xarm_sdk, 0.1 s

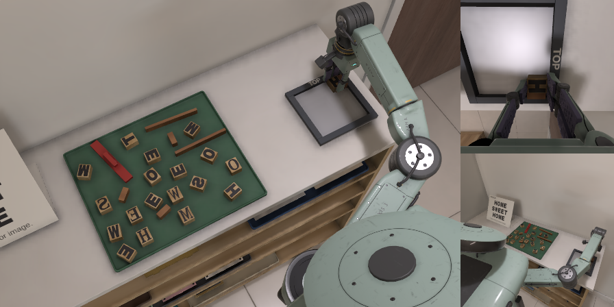R 634 -467 37, 0 1 -100, 99 -16 0, 35. Base. Camera 147 267 1226, 36 -27 -89, -61 -79 -1
arm.set_servo_cartesian([634.0, -466.7, 36.9, 179.8, -0.3, 80.9])
arm.set_gripper_position(247)
base.move(0.0, 0.0, 0.0)

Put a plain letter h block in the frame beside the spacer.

arm.set_servo_cartesian([634.0, -466.7, 36.9, 179.8, -0.3, 80.8])
arm.set_gripper_position(326)
base.move(-0.2, -0.1, 0.0)
